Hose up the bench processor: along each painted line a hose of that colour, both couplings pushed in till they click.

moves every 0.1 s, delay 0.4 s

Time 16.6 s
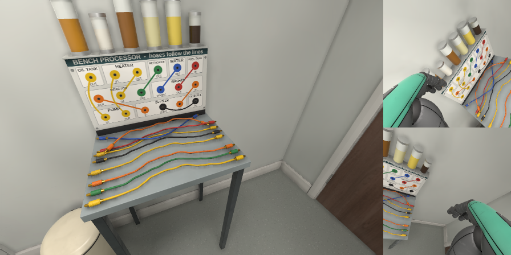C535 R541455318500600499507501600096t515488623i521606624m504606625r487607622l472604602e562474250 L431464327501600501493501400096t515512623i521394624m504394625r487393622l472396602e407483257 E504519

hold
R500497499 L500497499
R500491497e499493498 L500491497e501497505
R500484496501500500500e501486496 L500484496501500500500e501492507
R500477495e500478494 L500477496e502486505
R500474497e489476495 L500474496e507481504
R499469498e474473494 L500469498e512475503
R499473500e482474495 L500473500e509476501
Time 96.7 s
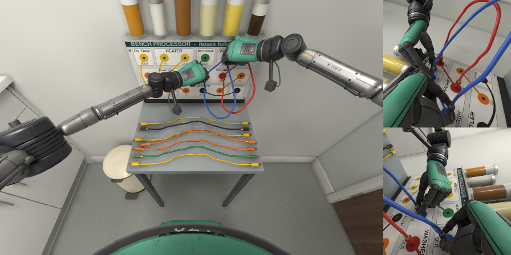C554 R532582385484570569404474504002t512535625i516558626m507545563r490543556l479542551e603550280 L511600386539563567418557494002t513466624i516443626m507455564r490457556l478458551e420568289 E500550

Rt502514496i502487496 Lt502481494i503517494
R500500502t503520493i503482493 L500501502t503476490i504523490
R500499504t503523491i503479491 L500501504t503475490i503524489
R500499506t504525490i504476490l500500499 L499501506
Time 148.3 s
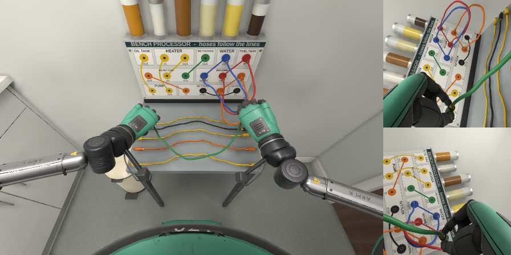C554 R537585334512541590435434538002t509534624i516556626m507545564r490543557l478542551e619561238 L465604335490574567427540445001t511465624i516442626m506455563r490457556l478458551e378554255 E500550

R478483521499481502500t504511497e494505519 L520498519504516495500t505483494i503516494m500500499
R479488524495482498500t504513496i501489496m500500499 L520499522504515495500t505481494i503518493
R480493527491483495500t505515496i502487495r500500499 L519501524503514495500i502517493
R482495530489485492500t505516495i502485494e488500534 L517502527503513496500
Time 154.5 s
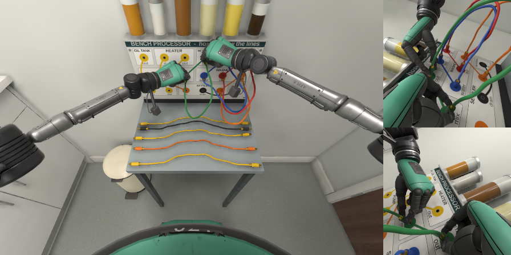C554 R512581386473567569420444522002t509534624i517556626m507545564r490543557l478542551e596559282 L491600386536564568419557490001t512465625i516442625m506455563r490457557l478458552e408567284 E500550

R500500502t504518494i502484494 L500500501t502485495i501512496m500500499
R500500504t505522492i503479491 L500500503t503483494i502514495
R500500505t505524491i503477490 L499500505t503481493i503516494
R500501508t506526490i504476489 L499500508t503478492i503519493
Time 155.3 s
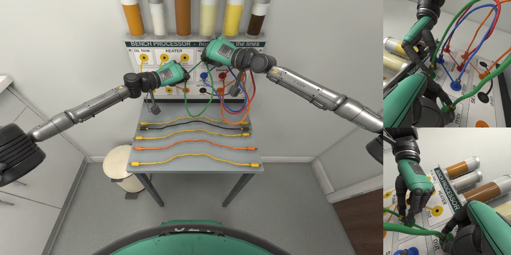C554 R512581387473567569420444522001t508534624i516555626m507545563r490543556l478542551e595560283 L491600387536564568419557490001t512464624i516442625m506455562r490457556l478458551e409567285 E500550

R501501508 L499502507
R500500503 L500501502
R499500500 L501500498
R499500500
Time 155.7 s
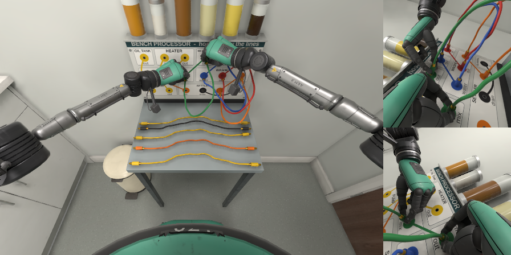C553 R512581388472567569420444522001t508534624i517554626m507545563r490543556l478542551e593561285 L491600389537564568419557490001t513465624i516443625m506455562r490457556l478458551e411567287 E500550

hold
Lt503477491i503519492
Lt503478492i503518493
L500500500t503485495i502511496
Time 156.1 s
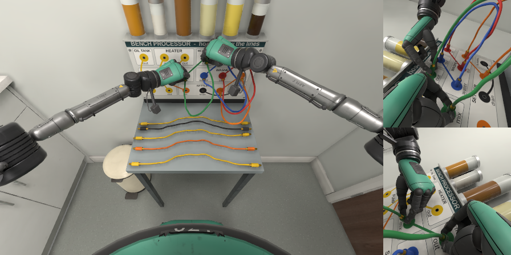C554 R512581386473567569420444522001t507534624i517554626m507545563r490543556l478542551e595559282 L491600387536564568419557490001t512465624i516443625m506455562r490457556l478458551e409567284 E500550

Lt503487496i502509497
R500500500
hold
hold
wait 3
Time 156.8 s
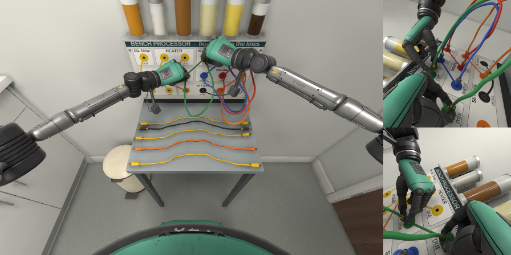C554 R512581386473567569420444522001t507534624i517554626m507545563r490543556l478542551e595559282 L491600387536564568419557490001t512465624i516442626m506455562r490457556l478458551e409567284 E500550

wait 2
Rt505518494i502485494 Lt502491498i501507498
Rt501505499i500496499 Lt500497499i500502499
Rt500499500i500501500 Lt500501500i500499500
Rt500499500i500501500 Lt500501500i500498500
Rt500498500i500501500 Lt501502500i500498500
Rt501498500i500502500 Lt501502500i500498500
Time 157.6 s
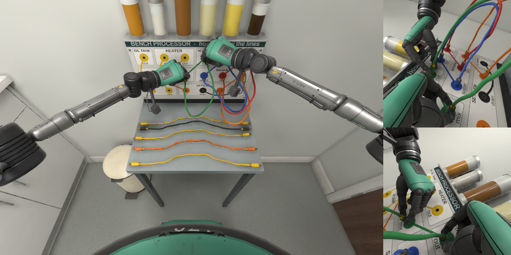C554 R512581386473567569420444522003t506532624i517556626m507545563r490543556l478542551e595559282 L491600387536564568419557490003t511466625i516441626m506455562r490457556l478458551e409567284 E500550

Rt502494500i499508499m500500502r500499502l500499501 Lt501505500i499496500m500500502r500501502l500501501
Rt505495500i498510499m500498504r500498503 Lt502504500i499496500m500501505r500502504l501502504
Rt506498500i498507499m500498508r500497505l500498505 Lt502502500m500503506r500501503l501503504
Rt505502500i499502500m500499504r500499506l500499504 Lt502500500m500500505r500501506l501501505
R500500498t504502500 L500500499m500500503
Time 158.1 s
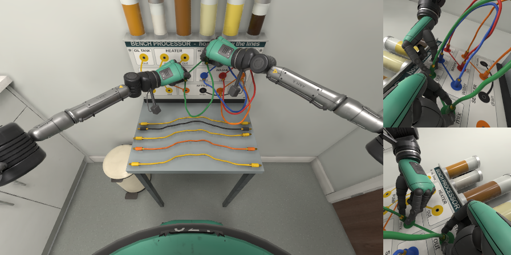C554 R512581386473567569420444522007t507530624i517558626m507545563r490543557l478541551e595559282 L491600387536564568419557490007t512469625i516438626m506455563r490457556l478458551e409567284 E500550

R500500495m499500502r500500504l501499503 L500500496m500500502r500501505l500500502
R501499491r500500502l501499503 L500501492m500500502r500500502l500500502
R502499489r500500502 L499501489m500500502r500500502
R501499488m500500502r500500501l500500502 L498501490m500500502l500500502
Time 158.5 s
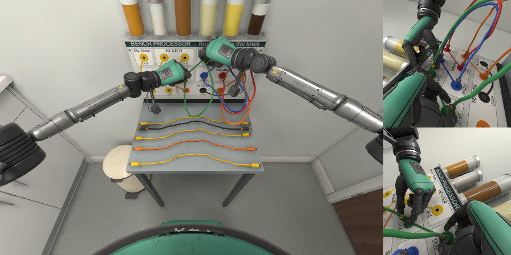C554 R512581386473567569420444522011t513528624i515565625m507544569r490541563l478540556e595559282 L491600387536564568419557490010t514471625i516435626m506456569r490459563l479461556e409567284 E500550

Rm500500502 L499500494m500500502
R500500497m500500502 Lm500500502l501500501
Rm500500502 Lm500500502
Rm500501502 Lm500500502
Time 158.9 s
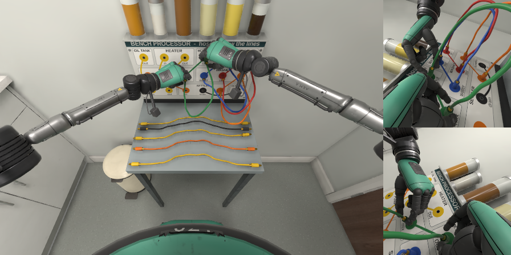C554 R513581382473567569420444522010t515529624i515565625m506543571r490541566l479539559e598558280 L491601383536564568419557490010t514471625i516435626m507457571r490459565l478461558e406567282 E500550

Rt500499500 L500499500t501499500i500501500
R501500500t500504500i500495500 Lt501494500i500506500
R503500500 L499499500
R503501500i500495500 Lt500495500i500506500
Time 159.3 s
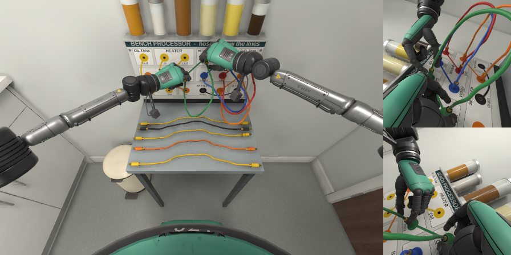C554 R513581382473567569420444522010t515529624i515565625m506543574r490540566l478539560e599558280 L491601383536564568419557490009t514471625i516435626m507457574r490459566l479461559e406567282 E500550

R502500500t500503500i500495500 Lt500495500i501506500
Rt500503500i500495500 Lt500495500i501506500
Ri500499500 Lt500495500i501507500
Rt500503501 Lt500491497i501510497
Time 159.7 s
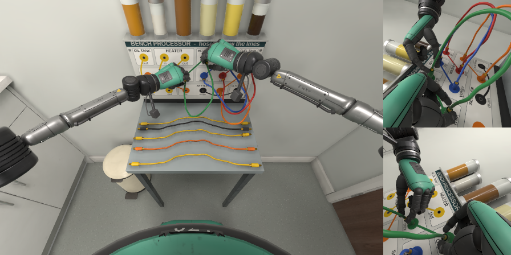C554 R513581382473567569420444522005t515532624i516560625m506544574r490540566l478539560e599558280 L491600383536564568419557490001t515465625i516441626m507457574r490459566l479461559e406567282 E500550

Rt500504500 Lt502477491i504524490m500500497r500500498l500500498
R499500501t500505500 L500500501t504464483i507535482r500500497
R497498502t500506500 L500499502t504462482i508536480m500500497l500500497
Rt500504500 L499499504m500500497r500500497
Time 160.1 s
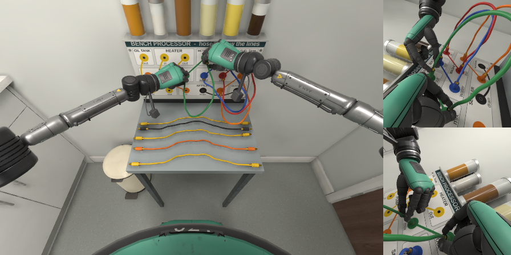C554 R514581382473567569420444522002t515534625i516559626m506544575r490540566l478539560e599558280 L491600383536564568419557490000t515464625i516446626m507457574r490459566l479461559e406567282 E500550

R498498502t501509497i502490497m500500499r500500499l501500499 L499499507m500500497r500500497l501499498
R500500504t501510496i502488497m500500497r500500498l501501498 L497500512t504464482m500500497l501499498
R500501507t501511496i502488496r500500497 L496501518m500500497r500500497l500499498
R501502510t501512496i502488496m500500497r500500497l500500498 L495501521m500500497l500500498
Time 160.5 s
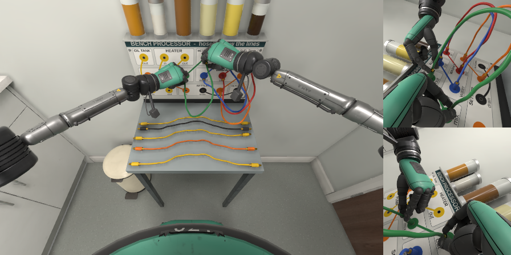C554 R513581382473567569420445522000t515537625i516559626m506544575r490540566l478539560e598558280 L491600383537564568419557490000t516462625i516445626m507457571r490460563l479461556e406567283 E500550

R502503514t501514496i502488496m500500497r500500497l500500498 L494501521m500500497r499500497l500500498
R503504518t501515495i502487495m500500497l500500498 L495503518m500500497l500499498
R504506520t500516495i501486495m500500497r500501498l500501498
R504506521t500517494i501485494 Lm500499498r500499499l500499498
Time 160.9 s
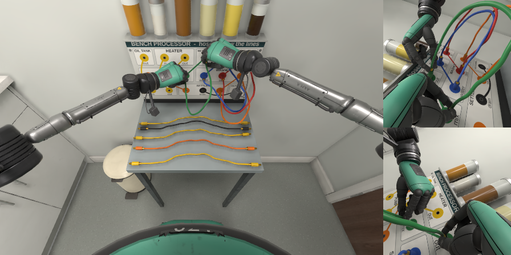C553 R513580384473566569420444522000t516537625i517556625m506544572r490540563l479540557e597558283 L491600387538564567419558491000t516462625i516446626m507457567r491459559l479460554e409567286 E500550

Rt500518493i502484493
Rt501520492i503483493r500501499l500500499
Rt501521492i503483493m500500499 Lm500499500r500499499
Rt501523491i503482492
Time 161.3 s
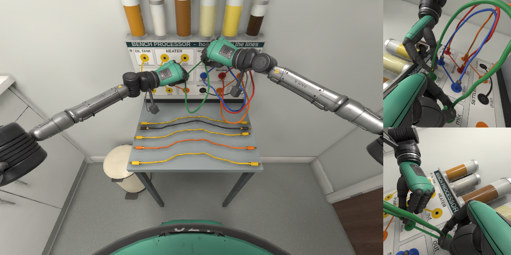C553 R512580387471567569420444521000t516537625i516555625m506544568r490541561l479540555e595560285 L491600388538564567419558491000t516462625i517446626m507456564r490459557l478459552e409567287 E500550

hold
Rt502525490i503480491m500500499r500500499e499494504
Re502485506
Rt501527489i502478490l500501499e503479508
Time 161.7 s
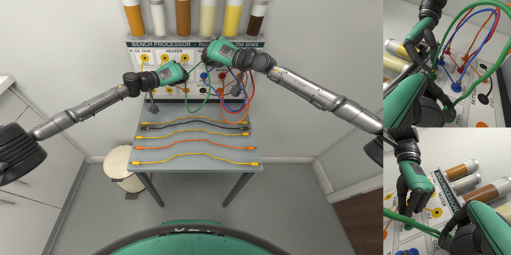C553 R513580387471566569420444520000t517536625i518553625m506544567r490542560l478540554e595561285 L491600388538564567419558491000t516462625i517446626m507455563r490458556l478458551e409567287 E500550

R504506516500502499500t501528488i502478489m500500499r500500499e502479508
Rt502529487i503477488e501482507
Rt502531486i504476487r499501499l501500499e499485507
R505506517i504475487m500500499
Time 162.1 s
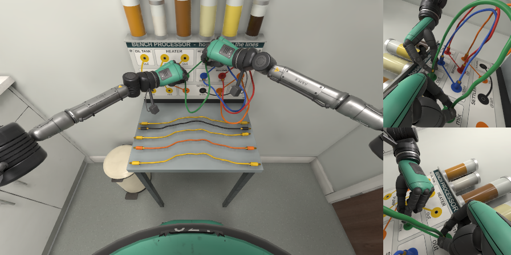C553 R512580387471566569420444520000t516536625i517553625m506544566r490542559l478541553e596556286 L491600388538564567419557491000t516462625i517446626m507455563r490458556l478458551e409567287 E500550

Rt502532485i504474486r500501499e498491505
Rt503533484i505473485m500501499r500500499
Rt503534484i505472484m500501499l500500499
R506506517t503535483i505471483r500500499e497494504
